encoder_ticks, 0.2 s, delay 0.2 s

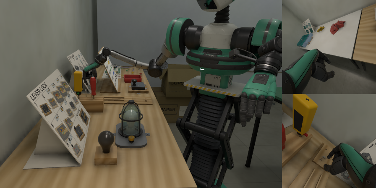R joints -22 34 62 99 40 -75 2, 248 -694 123, -1 0 -100, 72 -70 -1, 11, tips 15 28 125, 15 65 126, 6 44 74, -10 41 66, -21 39 60. L joints 57 75 -51 127 57 -74 50, 460 258 240, 0 0 -100, -100 0 0, 15, tips 15 -26 125, 15 -68 126, 6 -43 74, -10 -40 66, -21 -39 59. Torso joints 310. Base. Camera 1096 363 488, -76 -58 -31, -62 79 4
1800,2439,2749,3177,2507,1199,2069,11,15,28,125,15,65,126,6,44,74,-10,41,66,-21,39,60,2701,2898,1472,3492,2701,1202,2619,15,15,-26,125,15,-68,126,6,-43,74,-10,-40,66,-21,-39,59,310,0,0,2048

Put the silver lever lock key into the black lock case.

1844,2469,2692,3102,2474,1240,2094,12,14,28,124,15,65,126,5,44,74,-10,41,66,-21,39,59,2701,2898,1472,3492,2701,1202,2619,15,15,-26,125,15,-69,126,6,-44,74,-10,-41,66,-21,-40,59,310,0,0,2048
